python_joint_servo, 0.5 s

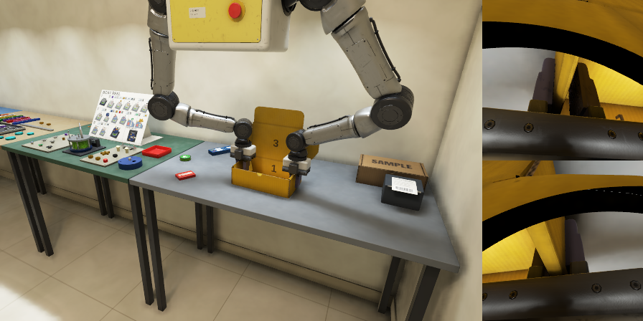R joints 16 40 -84 102 22 -66 78, 209 -179 30, 0 -1 -100, -4 -100 1, 9. L joints 8 21 -71 97 14 -80 66, 219 51 43, 0 0 -100, -4 -100 0, 20. Torso joints 582. Base. Camera -758 -396 503, 84 39 -37, 43 -90 2
right.servo_j([0.280, 0.694, -1.469, 1.782, 0.377, -1.151, 1.368])
right.gripper.move(0.009)
left.servo_j([0.133, 0.368, -1.234, 1.692, 0.249, -1.389, 1.159])
left.gripper.move(0.020)
torso.move(0.582)
base.move(0.000, 0.000, 0.000)

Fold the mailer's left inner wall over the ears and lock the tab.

right.servo_j([0.280, 0.689, -1.469, 1.780, 0.377, -1.150, 1.367])
left.servo_j([0.127, 0.384, -1.231, 1.675, 0.252, -1.354, 1.148])
left.gripper.move(0.008)
